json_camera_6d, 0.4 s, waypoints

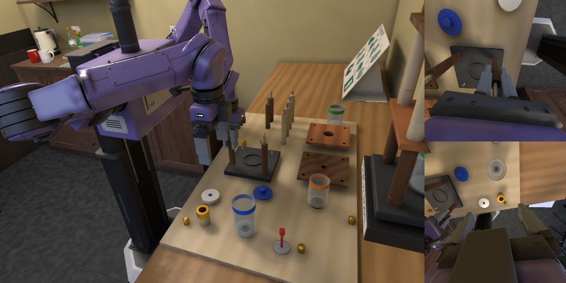R 5 12 667, 11 84 53, -39 53 -76, 94. L 59 6 917, 11 84 53, -86 -18 47, 19. Base. Camera 627, -10 -84 -53
{"right": {"position": [0.005, 0.012, 0.667], "rotation": [0.916, 0.125, -0.381, -0.387, 0.525, -0.758], "gripper": 0.094}, "left": {"position": [0.059, 0.006, 0.917], "rotation": [-0.490, 0.511, -0.706, -0.864, -0.178, 0.470], "gripper": 0.019}, "base": [0.000, 0.000, 0.000]}

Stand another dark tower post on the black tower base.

{"right": {"position": [0.004, 0.012, 0.667], "rotation": [0.916, 0.124, -0.381, -0.387, 0.525, -0.758], "gripper": 0.094}, "left": {"position": [0.060, 0.015, 0.923], "rotation": [-0.490, 0.512, -0.705, -0.864, -0.179, 0.470], "gripper": 0.001}, "base": [0.000, 0.000, -0.001]}
